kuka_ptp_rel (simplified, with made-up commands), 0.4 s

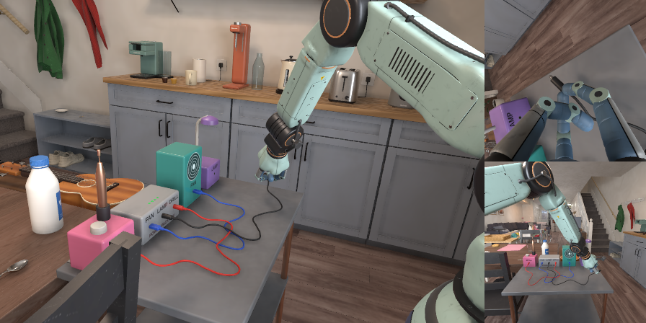R joints 51 51 89 81 -8 116, 373 -587 57, 20 -59 -78, -31 72 -62, 12, tips 0 28 102, 7 0 144, -7 0 143. Torso joints 274. Base. Camera 242 441 471, 19 -92 -34, -97 -23 6

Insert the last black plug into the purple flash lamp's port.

PTP_REL {A1 1.74, A2 -0.17, A3 -2.75, A4 -11.54, A5 10.37, A6 -3.08}
GRIP(15.1)
